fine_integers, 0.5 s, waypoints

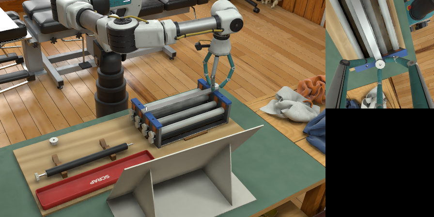R 503 206 126, 0 0 -100, -64 77 0, 37, tips 0 -25 199, 21 13 199, -21 12 199. Base. Camera 1524 -677 958, -69 44 -58, 51 86 4
50259,20575,12636,-10602,29537,-20,3661,0,-2473,19905,2118,1258,19935,-2147,1231,19915,0,0,0

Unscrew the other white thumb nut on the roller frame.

50239,20624,12583,1339,31369,-21,3641,0,-2416,19900,2096,1212,19925,-2097,1180,19905,1,3,3
